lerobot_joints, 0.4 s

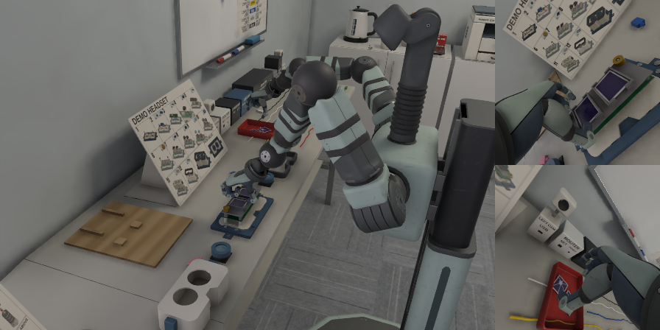R joints 135 56 37 79 45 3 -49, 608 -475 114, 14 -4 -99, 93 -33 15, 44, tips 13 1 100, 12 79 101, 5 37 62, -9 34 55. L joints 151 2 36 129 33 10 20, 452 73 67, 2 -2 -100, -100 1 -2, 33, tips 13 -8 92, 13 -70 92, 6 -38 54, -8 -36 49. Torso joints 560. Base. Camera 46 1076 752, 31 -83 -47, -93 -37 3
{"right_j1.pos": 134.9, "right_j2.pos": 55.6, "right_j3.pos": 37.4, "right_j4.pos": 79.0, "right_j5.pos": 44.8, "right_j6.pos": 2.9, "right_j7.pos": -48.5, "right_grip.pos": 54, "right_thumb_x.pos": 12.7, "right_thumb_y.pos": 1.4, "right_thumb_z.pos": 99.5, "right_index_x.pos": 12.2, "right_index_y.pos": 78.8, "right_index_z.pos": 101.0, "right_middle_x.pos": 5.1, "right_middle_y.pos": 36.8, "right_middle_z.pos": 62.0, "right_ring_x.pos": -8.7, "right_ring_y.pos": 33.9, "right_ring_z.pos": 55.2, "left_j1.pos": 150.8, "left_j2.pos": 2.0, "left_j3.pos": 36.3, "left_j4.pos": 128.7, "left_j5.pos": 33.2, "left_j6.pos": 9.6, "left_j7.pos": 20.4, "left_grip.pos": 41, "left_thumb_x.pos": 13.2, "left_thumb_y.pos": -7.9, "left_thumb_z.pos": 92.2, "left_index_x.pos": 13.0, "left_index_y.pos": -69.8, "left_index_z.pos": 92.0, "left_middle_x.pos": 5.6, "left_middle_y.pos": -37.5, "left_middle_z.pos": 54.1, "left_ring_x.pos": -8.3, "left_ring_y.pos": -35.6, "left_ring_z.pos": 48.8, "t1.pos": 560.0, "forward.pos": 0.0, "left.pos": 0.0, "turn_left.pos": 0.0}

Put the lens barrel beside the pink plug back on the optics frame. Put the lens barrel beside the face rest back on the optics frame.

{"right_j1.pos": 142.7, "right_j2.pos": 57.6, "right_j3.pos": 38.3, "right_j4.pos": 100.4, "right_j5.pos": 51.2, "right_j6.pos": 7.1, "right_j7.pos": -42.5, "right_grip.pos": 74, "right_thumb_x.pos": 13.6, "right_thumb_y.pos": -9.7, "right_thumb_z.pos": 103.0, "right_index_x.pos": 13.1, "right_index_y.pos": 89.0, "right_index_z.pos": 103.8, "right_middle_x.pos": 5.1, "right_middle_y.pos": 36.8, "right_middle_z.pos": 61.5, "right_ring_x.pos": -8.7, "right_ring_y.pos": 33.9, "right_ring_z.pos": 55.0, "left_j1.pos": 159.9, "left_j2.pos": 8.6, "left_j3.pos": 35.1, "left_j4.pos": 130.5, "left_j5.pos": 34.0, "left_j6.pos": 1.2, "left_j7.pos": 16.4, "left_grip.pos": 45, "left_thumb_x.pos": 12.8, "left_thumb_y.pos": -4.7, "left_thumb_z.pos": 95.5, "left_index_x.pos": 12.6, "left_index_y.pos": -73.8, "left_index_z.pos": 96.3, "left_middle_x.pos": 5.6, "left_middle_y.pos": -37.0, "left_middle_z.pos": 61.4, "left_ring_x.pos": -8.3, "left_ring_y.pos": -33.7, "left_ring_z.pos": 54.4, "t1.pos": 559.9, "forward.pos": 0.0, "left.pos": -0.2, "turn_left.pos": 0.0}
